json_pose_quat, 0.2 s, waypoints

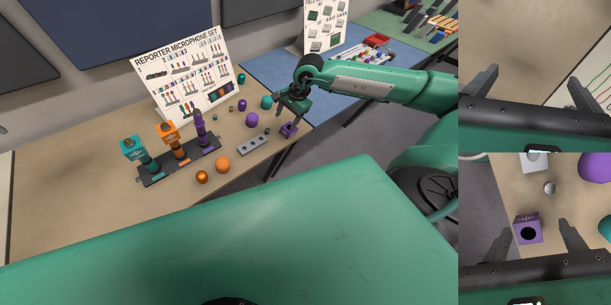R 461 -371 93, -1 0 -100, 96 28 -1, 74. L 448 459 298, -1 0 -100, -60 80 1, 110. Base. Camera 118 -20 567, 48 -15 -86, -30 -95 0
{"right": {"position": [0.461, -0.371, 0.093], "rotation": [0.005, -0.599, -0.801, 0.002], "gripper": 0.074}, "left": {"position": [0.448, 0.459, 0.298], "rotation": [0.005, 0.319, -0.948, -0.003], "gripper": 0.110}, "base": [0.000, 0.000, 0.000]}

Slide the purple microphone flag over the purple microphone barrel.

{"right": {"position": [0.453, -0.400, 0.078], "rotation": [0.004, -0.599, -0.801, 0.003]}}
